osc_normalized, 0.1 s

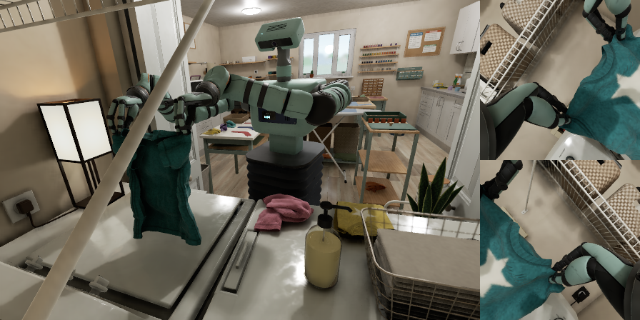R 715 -119 349, 52 18 -83, 76 34 55, 0, tips 13 31 106, 19 44 106, 1 43 107. L 657 48 350, 53 19 -83, -84 -3 -54, 0, tips 12 -30 105, 18 -43 106, 2 -39 105. Base. Camera 1011 471 470, -75 -56 -35, -58 82 -6

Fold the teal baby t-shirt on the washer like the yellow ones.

[0.014, 0.003, 0.010, 0.003, -0.007, 0.000, 1.00, 0.000, 0.000, 0.000, 0.000, 0.000, 0.000, 0.000, 0.000, 0.000, 0.011, 0.005, 0.012, -0.003, -0.007, -0.007, 1.00, 0.000, 0.000, 0.000, 0.000, 0.000, 0.000, 0.000, 0.000, 0.000, 0.000, 0.000, 0.000]
